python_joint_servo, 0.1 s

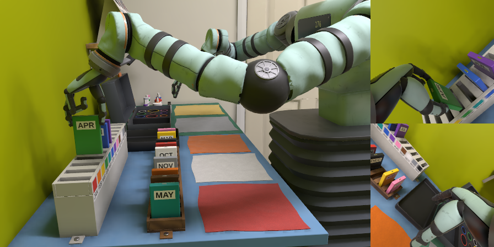R joints 44 67 -37 138 80 -108 104, 415 -215 179, 0 0 -100, 100 0 0, 81, tips 13 -10 103, 18 89 104, 3 90 105. L joints 63 30 -25 72 61 -98 59, 663 187 195, 0 1 -100, -100 0 0, 34, tips 13 -7 104, 13 -69 105, 5 -37 53. Torso joints 281. Base. Camera 480 829 345, -4 -97 -25, -100 5 -3
right.servo_j([0.759, 1.167, -0.649, 2.401, 1.391, -1.886, 1.812])
right.gripper.move(0.081)
right.move_thumb(0.013, -0.010, 0.103)
right.move_index(0.018, 0.089, 0.104)
right.move_middle(0.003, 0.090, 0.105)
left.servo_j([1.102, 0.522, -0.433, 1.252, 1.068, -1.709, 1.024])
left.gripper.move(0.034)
left.move_thumb(0.013, -0.007, 0.104)
left.move_index(0.013, -0.069, 0.105)
left.move_middle(0.005, -0.037, 0.053)
torso.move(0.281)
base.move(0.000, 0.000, 0.000)

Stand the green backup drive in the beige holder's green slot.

left.servo_j([1.086, 0.518, -0.441, 1.248, 1.050, -1.682, 1.015])
left.gripper.move(0.018)
left.move_thumb(0.015, -0.028, 0.102)
left.move_index(0.015, -0.049, 0.102)
